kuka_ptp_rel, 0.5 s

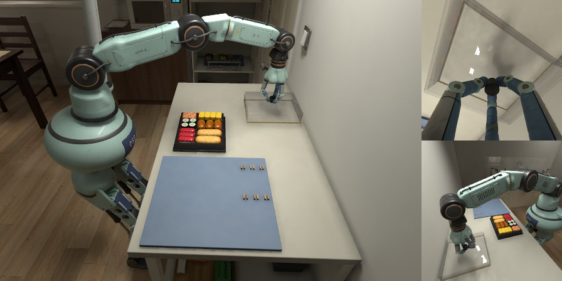R joints -15 63 35 -2 75 15, 663 183 79, 0 0 -100, 100 1 0, 16, tips 0 -16 147, 14 8 146, -14 9 146. Torso joints 291. Base. Camera 424 -834 641, -2 79 -62, 100 3 0

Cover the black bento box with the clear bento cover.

PTP_REL {A1 0.66, A2 -12.04, A3 17.96, A4 0.12, A5 -5.74, A6 -6.25}
GRIP(0.8)
SET_thumb({thumb_x 0.0, thumb_y 5.7, thumb_z -4.1})
SET_index({index_x -6.2, index_y -3.9, index_z -6.3})
SET_middle({middle_x 6.2, middle_y -3.9, middle_z -6.2})
